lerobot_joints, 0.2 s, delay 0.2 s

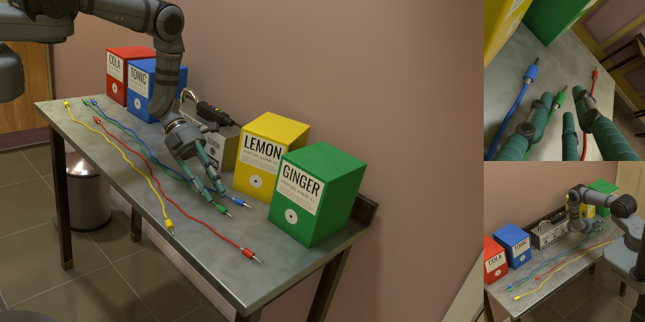R joints 15 -19 92 91 112 -73 114, 518 -282 43, 0 -88 -47, 0 -47 88, 34. Torso joints 907. Camera -81 -893 605, 65 59 -47, 72 -68 15
{"j1.pos": 15.4, "j2.pos": -19.2, "j3.pos": 92.4, "j4.pos": 90.9, "j5.pos": 112.1, "j6.pos": -72.5, "j7.pos": 113.9, "grip.pos": 26, "t1.pos": 906.8}

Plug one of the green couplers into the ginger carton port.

{"j1.pos": 17.4, "j2.pos": -18.5, "j3.pos": 96.0, "j4.pos": 87.6, "j5.pos": 108.5, "j6.pos": -72.3, "j7.pos": 114.5, "grip.pos": 26, "t1.pos": 906.8}
